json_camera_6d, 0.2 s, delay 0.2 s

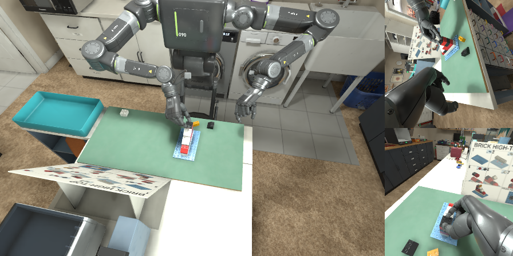R -19 -21 835, 53 59 62, -24 80 -55, 6, tips 16 32 124, 16 62 125, 7 45 63, -10 43 56, -22 41 51. L 239 -43 851, 17 89 41, 95 -27 18, 31, tips 15 -15 125, 15 -79 125, 6 -43 74, -10 -40 66, -22 -39 60. Base. Camera 781, -1 -58 -81
{"right": {"position": [-0.019, -0.021, 0.835], "rotation": [0.816, -0.143, -0.561, -0.240, 0.798, -0.553], "gripper": 0.006, "thumb": [0.016, 0.032, 0.124], "index": [0.016, 0.062, 0.125], "middle": [0.007, 0.045, 0.063], "ring": [-0.010, 0.043, 0.056], "little": [-0.022, 0.041, 0.051]}, "left": {"position": [0.239, -0.043, 0.851], "rotation": [-0.271, -0.360, 0.892, 0.947, -0.267, 0.180], "gripper": 0.031, "thumb": [0.015, -0.015, 0.125], "index": [0.015, -0.079, 0.125], "middle": [0.006, -0.043, 0.074], "ring": [-0.010, -0.040, 0.066], "little": [-0.022, -0.039, 0.060]}, "base": [0.000, 0.000, 0.000]}

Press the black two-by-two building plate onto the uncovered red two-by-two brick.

{"right": {"position": [-0.018, -0.016, 0.845], "rotation": [0.817, -0.139, -0.560, -0.241, 0.800, -0.550], "gripper": 0.000, "thumb": [0.018, 0.053, 0.116], "index": [0.019, 0.041, 0.117], "middle": [0.007, 0.045, 0.064], "ring": [-0.010, 0.044, 0.056], "little": [-0.022, 0.041, 0.051]}, "left": {"position": [0.239, -0.043, 0.851], "rotation": [-0.271, -0.361, 0.892, 0.947, -0.267, 0.179], "gripper": 0.031, "thumb": [0.015, -0.015, 0.125], "index": [0.015, -0.078, 0.125], "middle": [0.006, -0.044, 0.074], "ring": [-0.010, -0.041, 0.065], "little": [-0.022, -0.039, 0.060]}, "base": [0.000, 0.000, 0.000]}
